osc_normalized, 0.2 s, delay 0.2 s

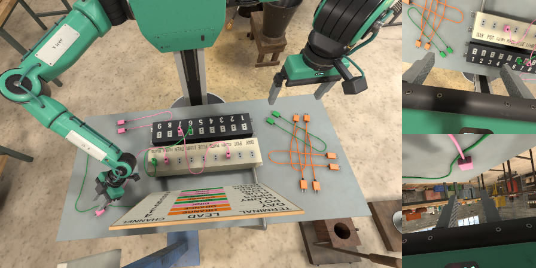R 700 -407 78, 50 -69 -52, 81 59 0, 38. L 545 278 416, 0 0 -100, 0 -100 0, 110. Camera 818 36 818, -44 -2 -90, 9 99 -7

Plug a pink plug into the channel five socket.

[0.001, -0.003, -0.004, -0.005, -0.003, 0.001, 0.31, 0.000, 0.000, 0.000, 0.000, 0.000, 0.000, -1.00]
